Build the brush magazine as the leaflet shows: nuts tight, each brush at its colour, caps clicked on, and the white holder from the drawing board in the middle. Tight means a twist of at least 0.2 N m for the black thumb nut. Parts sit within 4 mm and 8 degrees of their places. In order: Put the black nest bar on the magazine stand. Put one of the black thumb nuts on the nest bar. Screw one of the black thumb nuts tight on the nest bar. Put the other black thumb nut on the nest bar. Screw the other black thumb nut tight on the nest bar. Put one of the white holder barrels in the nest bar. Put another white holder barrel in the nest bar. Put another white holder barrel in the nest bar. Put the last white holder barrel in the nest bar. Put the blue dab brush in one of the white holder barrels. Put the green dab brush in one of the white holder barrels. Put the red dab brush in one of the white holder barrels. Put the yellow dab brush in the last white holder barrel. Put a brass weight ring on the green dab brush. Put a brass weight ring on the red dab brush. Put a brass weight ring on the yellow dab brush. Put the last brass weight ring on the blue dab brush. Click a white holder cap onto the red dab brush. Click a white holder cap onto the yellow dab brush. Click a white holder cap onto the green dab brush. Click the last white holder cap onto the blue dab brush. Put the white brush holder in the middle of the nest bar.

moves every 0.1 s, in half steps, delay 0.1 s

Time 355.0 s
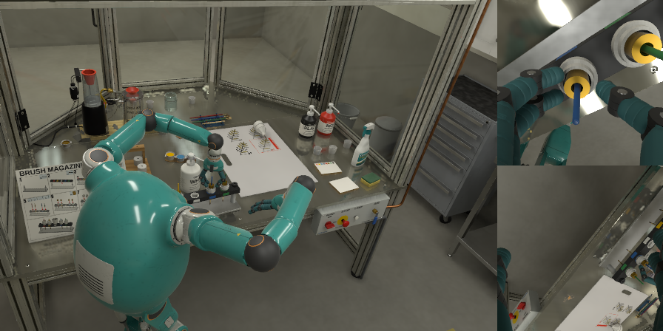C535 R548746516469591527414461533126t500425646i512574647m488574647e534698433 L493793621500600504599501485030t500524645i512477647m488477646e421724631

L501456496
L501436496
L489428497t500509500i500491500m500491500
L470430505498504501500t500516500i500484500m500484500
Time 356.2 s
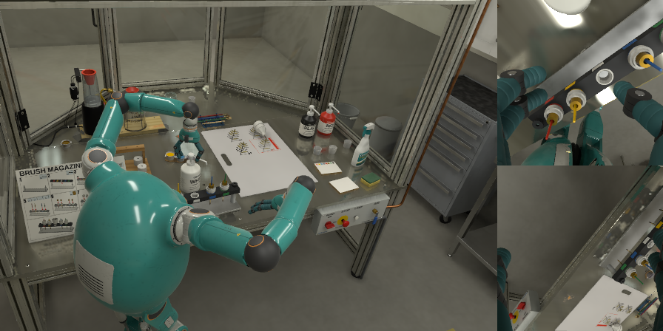C535 R548746516469591527414461533126t500425646i512574647m488574647e534698433 L461765631499600503596502474062t500540645i512461647m488461646e385710635

L423554548496506501500
L422556546496506501500
L422556546496506501500
L423558548496506501500
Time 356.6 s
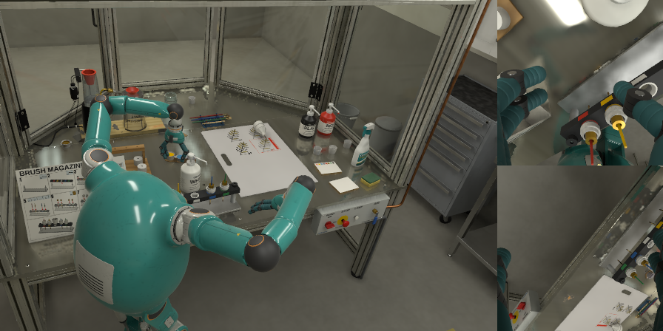C535 R548746516469591527414461533126t500425646i512574647m488574647e533698433 L444776641498600500595502469062t500540645i512461647m488461646e369716633

L423560548496506501500e442514483
L423560548498506501500e448510481
L423558550498506501500
L423558548496506501500
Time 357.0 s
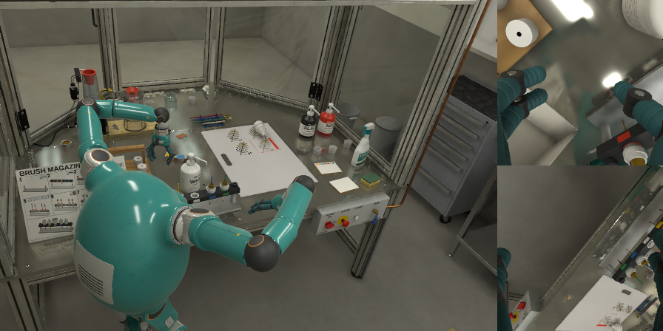C535 R548746516469591527414461533126t500425646i512574647m488574647e534698433 L427789651498600497594501465062t500540645i512461647m488461646e357719629

L426554545496506499500
L435548540497506499500
L449538531
L467524521500502500500
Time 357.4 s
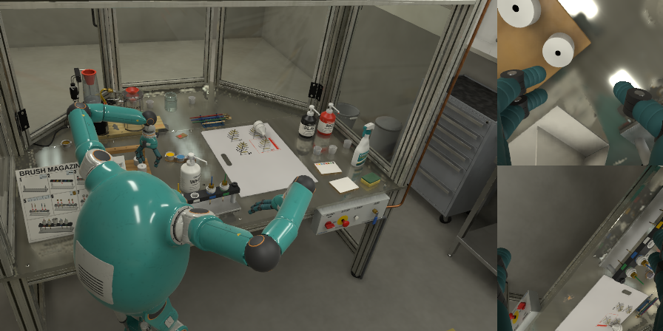C535 R548746516469591527414461533126t500425646i512574647m488574647e534698433 L413800660498600495592500461062t500540645i512461647m488461646e351722627

L485512511
L495504504
L498502501
hold
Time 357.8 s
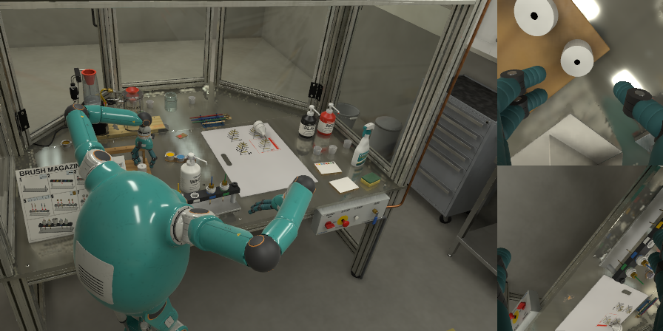C535 R548746516469591527414461533126t500425646i512574647m488574647e534698433 L408803663498600495592500460062t500540645i512461647m488461646e350723626

hold
L500510500
L501526502
L499544503
L497556503498502501500
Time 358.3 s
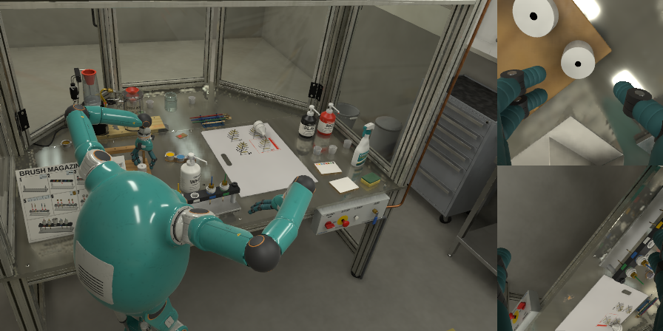C535 R548746516469591527414461533126t500425646i512574647m488574647e534698433 L408807663498600495592500460062t500540645i512461647m488461646e351725627

L496558501
L500552500500500500500
L500540500
L499532498e508508504
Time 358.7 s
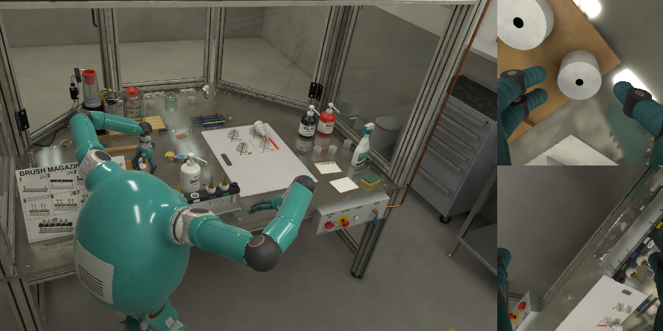C535 R548746516469591527414461533126t500425646i512574647m488574647e534698433 L407819663497600494591500459062t500540645i512461647m488461646e353731629

L499520498
L500510500t500496500i500504500m500504500
L500508500t500488500i500512500m500512500
L500504500t500488500i500512500
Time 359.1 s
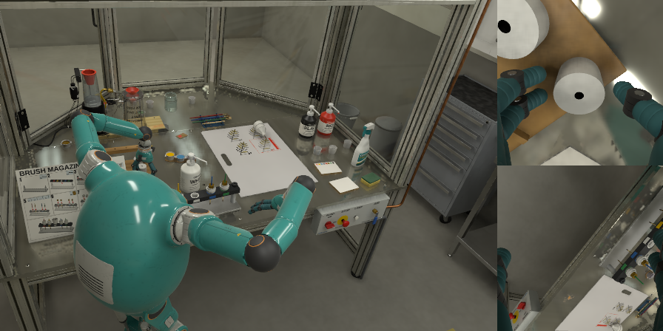C535 R548746516469591527414461533126t500425646i512574647m488574647e534698433 L407823663497600494591500459059t500538645i512463647m488463646e354731629

Lt500488500i500512500m500512500
Lt500492498i500506499m500506499
Lt500482494i500513496m500514496
Lt500471487i500522492m500522492
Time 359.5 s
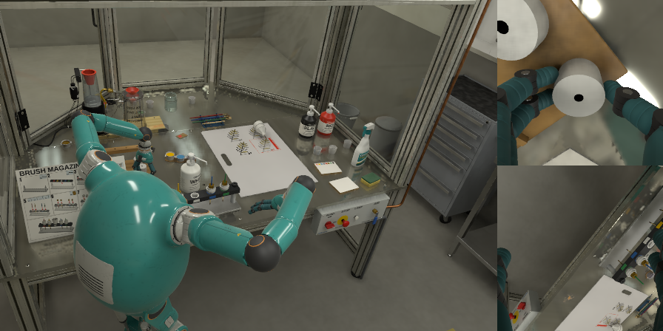C535 R548746516469591527414461533126t500425646i512574647m488574647e534698433 L407823663497600494591500459039t500529646i512473647m488472647e354731629

Lt500470487i500523492m500524492
L500492500t500469486i500525491m500526491
L500482500
L501466497
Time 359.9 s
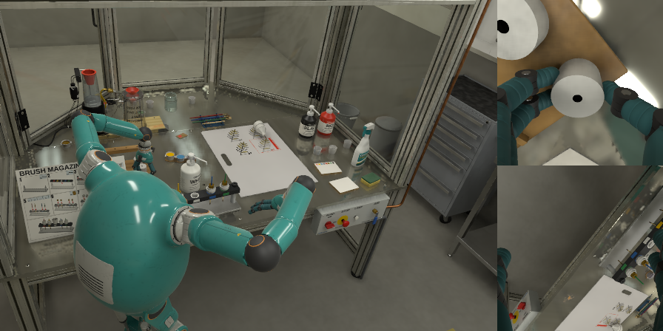C535 R548746516469591527414461533126t500425646i512574647m488574647e534698433 L407822663497600494591500459036t500526644i512474646m488473646e353731629

L503452491500504500500t500470487
L514444466498514501500
L527442441498524501500
L533442425497530503500
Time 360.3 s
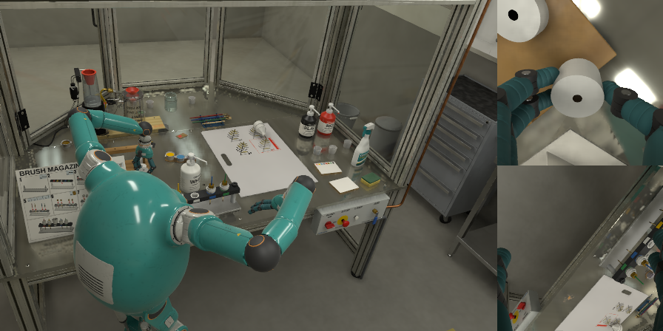C535 R548746516469591527414461533126t500425646i512574647m488574647e534698433 L410812658497600494588500453036t500526644i512474646m488473646e351725627

L537442417497534503500
L538442416494536502500
L537442417494536502500
L538442416496534501500
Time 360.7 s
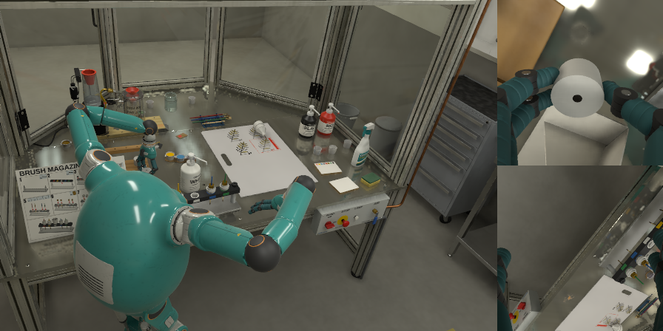C535 R548746516469591527414461533126t500425646i512574647m488574647e534698433 L416800642494600493576500435036t500526644i512474646m488473646e351722627

L538442414497532499500e523476507
L537440417499532498500e528472508
L537440417499532498500
L538440416501532497500
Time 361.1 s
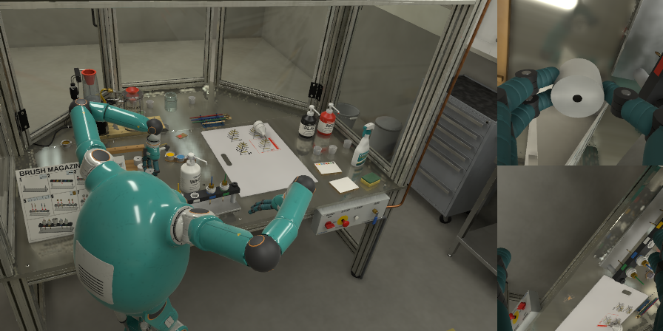C535 R548746516469591527414461533126t500425646i512574647m488574647e534698433 L426786621492600495554500416036t500526644i512474646m488473646e358715629

L537442419501532497500
L531446427502528499500
L529454438502524499500
L520468456500518500500
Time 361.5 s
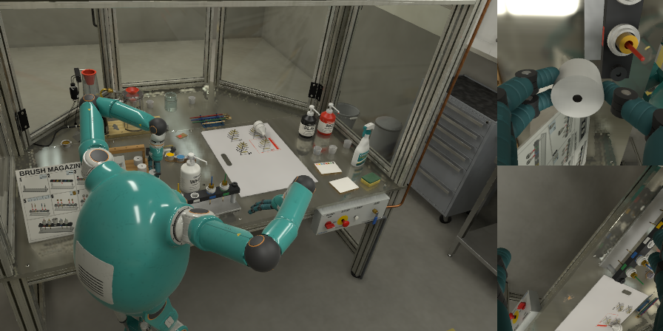C535 R548746516469591527414461533126t500425646i512574647m488574647e534698433 L433773605493600498534501406036t500526644i512474646m488473646e369711632

L512482473497510499500
L505492488
hold
L500500500500500500500
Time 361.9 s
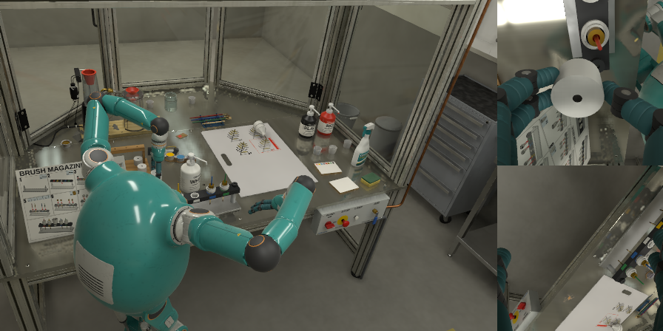C535 R548746516469591527414461533126t500425646i512574647m488574647e534698433 L436770599493600498527500404036t500526644i512474646m488473646e372709632

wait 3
L501500502
L503498501
hold
hold
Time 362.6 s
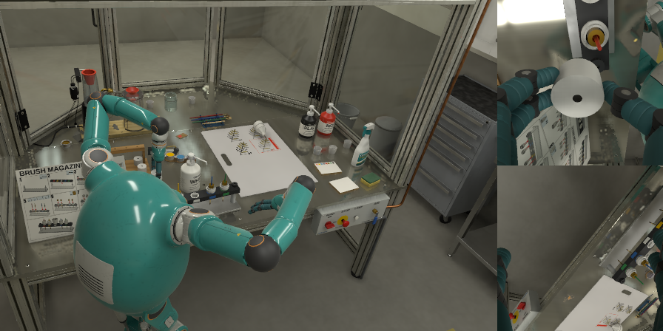C535 R548746516469591527414461533126t500425646i512574647m488574647e534698433 L436769600493600498527500404036t500526644i512474646m488473646e372710632

hold
L509504495
L522510489501500502500
L532520483503500501500e552502511
L536528482503500501500e556506510
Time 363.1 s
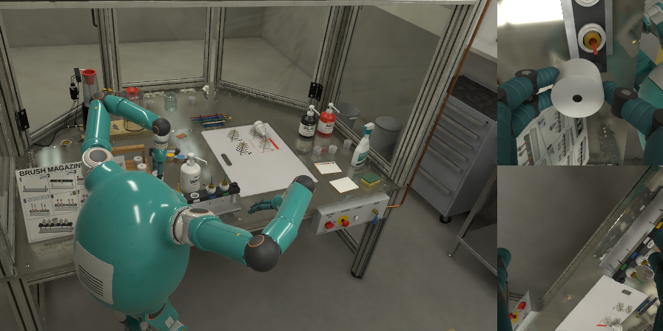C535 R548746516469591527414461533126t500425646i512574647m488574647e534698433 L439771598493600499527501404036t500526644i512474646m488473646e379710634

L524540488e543518509
L511550494e521526508
L501550497
L500536500
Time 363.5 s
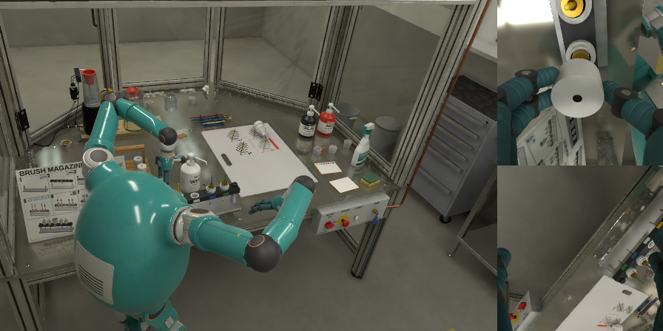C535 R548746516469591527414461533126t500425646i512574647m488574647e533698433 L444780596492600500527502404036t500526644i512474646m488473646e385715636

L500526500
L500516500
L500508500
hold
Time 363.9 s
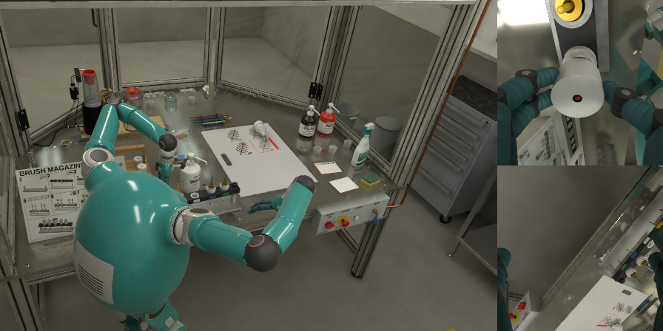C535 R549746516469591527414461533126t500425646i512574647m488574647e534698433 L443786596492600500527502404036t500526644i512474646m488473646e386717636

hold
L500512500
L500524500
L500530500
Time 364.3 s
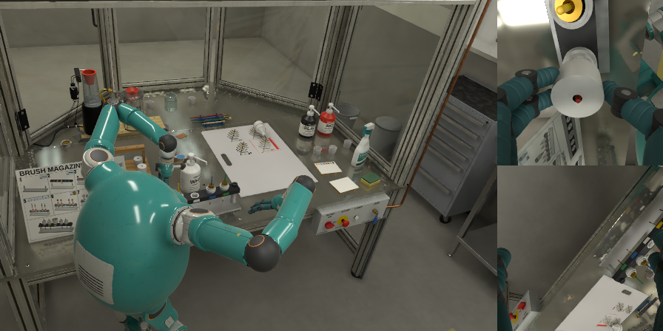C535 R548746516469591527414461533126t500425646i512574647m488574647e534698433 L444787596492600500527502404036t500526644i512474646m488473646e386719636

L501530502
L500528500
L499522498
L500518500
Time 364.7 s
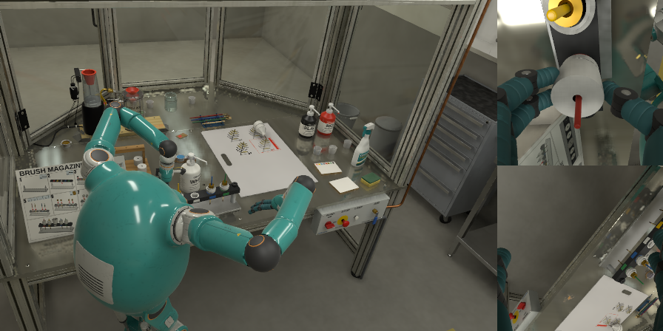C535 R548746516469591527414461533126t500425646i512574647m488574647e534698433 L444793596492600500527502404036t500526644i512474646m488473646e387723637

L500520500t500471488m500527490
L500520500t500470487m500526492
hold
L501512502
L501506502
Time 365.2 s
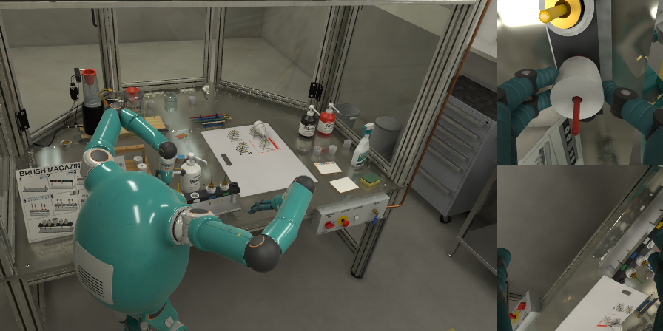C535 R548746516469591527414461533126t500425646i512574647m488574647e534698433 L444794596492600500527502404035t500526644i512474646m488473646e387723637

hold
hold
hold
hold
L500496500
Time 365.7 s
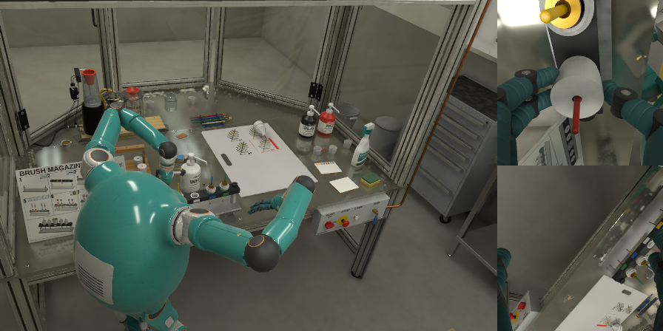C535 R548746516469591527414461533126t500425646i512574647m488574647e534698433 L444794596492600500527502404035t500526644i512474646m488473646e387723637

L500486500
L500488500t500472488i500523492m500524492
Lt500478493i500518495m500519495
L500498500t500479493
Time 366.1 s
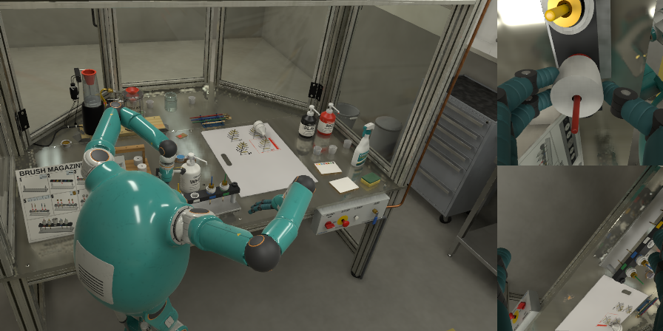C535 R548746516469591527414461533126t500425646i512574647m488574647e534698433 L444792596492600500527502404036t500526644i512474646m488472646e387722637

hold
hold
L500506500
L500510500t500483495i500513497m500514497
Lt500494499i500505499m500505499
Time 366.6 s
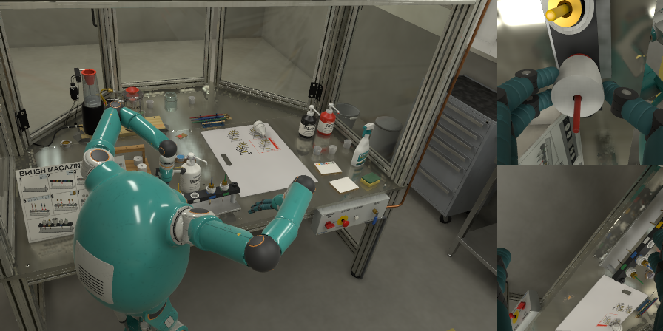C535 R548746516469591527414461533126t500425646i512574647m488574647e534698433 L444793596492600500527502404036t500527644i512474646m488473646e387723637

Lt500501500i500499500m500499500
Lt500502500i500498500m500498500
Lt500503500i500497500m500497500
Lt500503500i500496500m500496500
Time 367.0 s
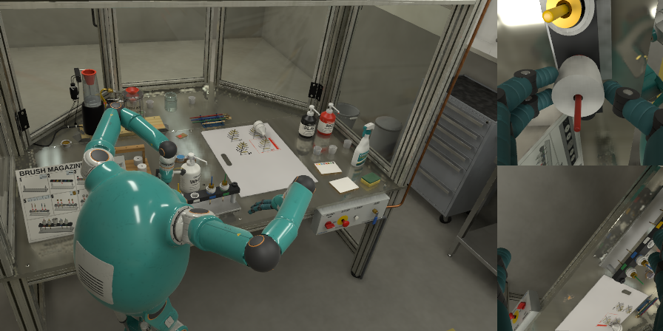C535 R548746516469591527414461533126t500425646i512574647m488574647e534698433 L444793596492600500527502404040t500529645i512472646m488471647e387723637

Lt500507500i500492500m500493500
Li500494500m500495500
hold
L500498500
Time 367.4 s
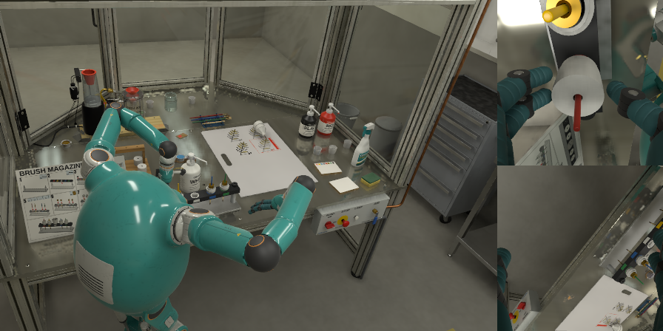C535 R548746516469591527414461533126t500425646i512574647m488574647e534698433 L444793596492600500527502404052t500535645i512466647m488465647e387723637

L500486500
L503468501
L503448501e498462494
L501436504e493454492
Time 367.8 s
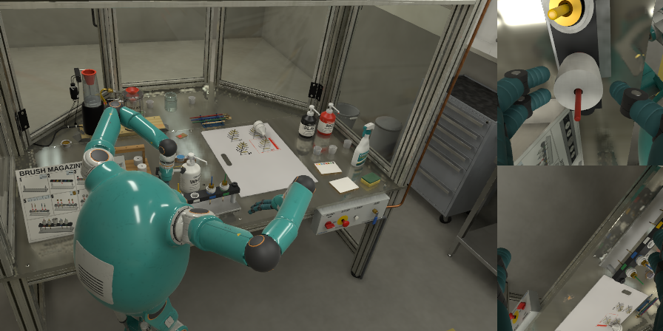C535 R548746516469591527414461533126t500425646i512574647m488574647e534698433 L444788596492600500527502404055t500536645i512465646m488465647e386718636

L496434514500496500500
L486436530500488500500t500504501i500496500m500496500
L473446553501478497500
L462454571501470497500m500497500
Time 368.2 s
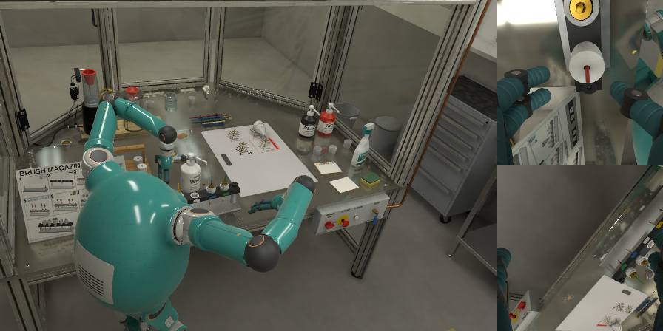C535 R549746516469591527414461533126t500425646i512574647m488574647e533698433 L442774601493600499533502406058t500538645i512463646m488463647e377711634

L454460580499468498500t500501500
L455468582501468497500
L457486581501468497500
L456506579501470497500e443502474
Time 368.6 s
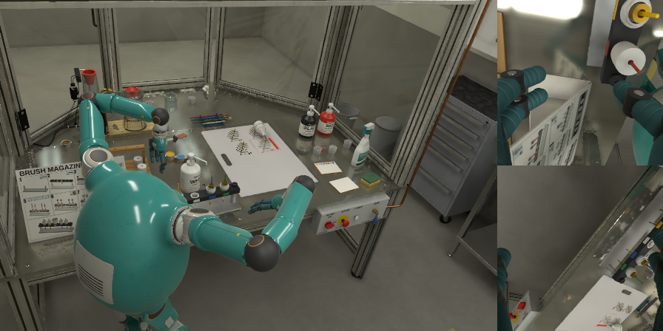C535 R548746516469591527414461533126t500425646i512574647m488574647e533698433 L432766618496600499555501417062t500540646i512461646m488461647e359709628

L458528579502472499500e453506479
L460544578502472499500
L460554578502474499500
L462554577503474497500
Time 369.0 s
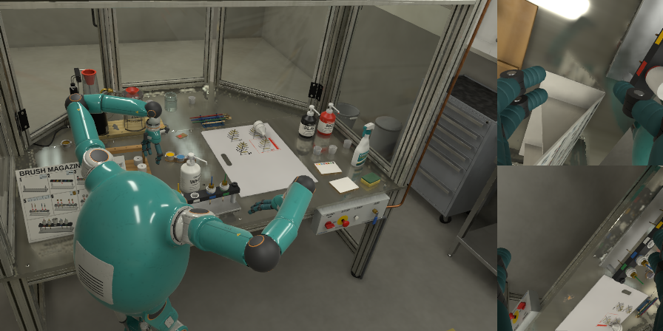C535 R548746516469591527414461533126t500425646i512574647m488574647e534698433 L423773635497600498572501430062t500540646i512461646m488461647e350712624

L462556577503474497500
L460556578502474499500
L460556578502474499500
L460556578502474499500
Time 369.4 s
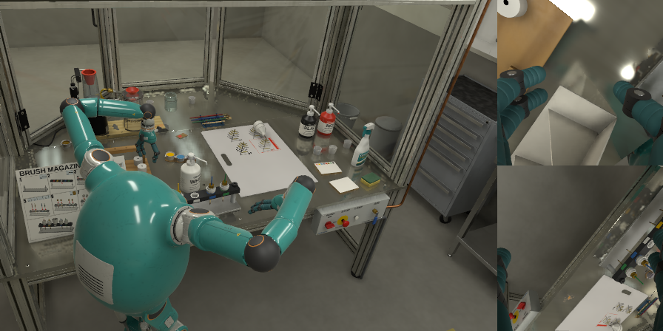C535 R548746516469591527414461533126t500425646i512574647m488574647e534698433 L415784650498600498583500444062t500540646i512461646m488461647e348715623

L460556578502474499500
L461554575504476499500
L467550567503478497500e509514508
L472542557501480497500
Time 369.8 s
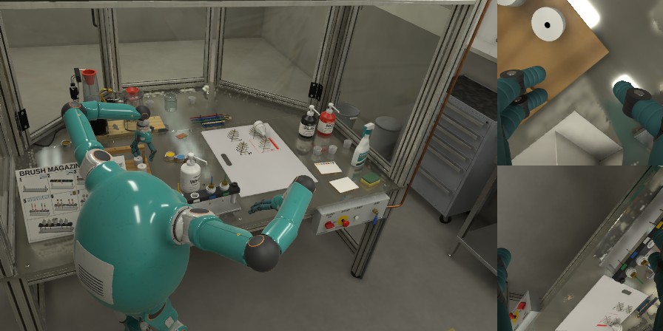C535 R548746516469591527414461533126t500425646i512574647m488574647e534698433 L405798669499600499593500463062t500540646i512461646m488461647e349721625

L481528540502486499500
L486520523501492502500
hold
L499502503502500499500
